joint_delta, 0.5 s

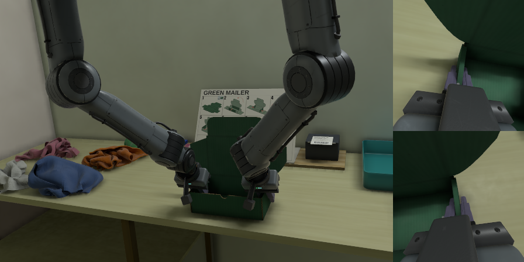R joints -7 15 -54 68 35 -25 31, 344 -144 36, 64 -5 -77, 2 -100 8, 14. L joints -15 -6 -28 62 27 -11 8, 338 67 30, 64 0 -77, 1 -100 1, 13. Torso joints 724. Base. Camera -650 -366 525, 88 39 -26, 38 -92 -8

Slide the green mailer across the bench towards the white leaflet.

R511476495448514517496499 L499501498499505508499491 B500500500
